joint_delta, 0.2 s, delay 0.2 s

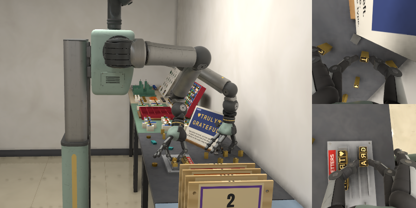R joints 90 -12 -131 98 -75 13 13, 329 -85 52, -15 -50 -85, -98 0 18, 14, tips 0 -18 145, 23 78 145, 0 15 146, -23 87 142. L joints 82 3 -118 50 -64 14 -20, 615 72 32, -5 -1 -100, 95 32 -5, 26, tips 0 23 145, 23 -103 129, 0 -21 146, -23 -99 132. Torso joints 812. Base. Camera 52 -1687 611, 11 98 -19, 99 -11 2

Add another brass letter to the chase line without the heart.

R493494494500501480517486t500513495m500482492r500502498 L497496498491501503497488t500494500i500500500m500506500r500496496 B500500500
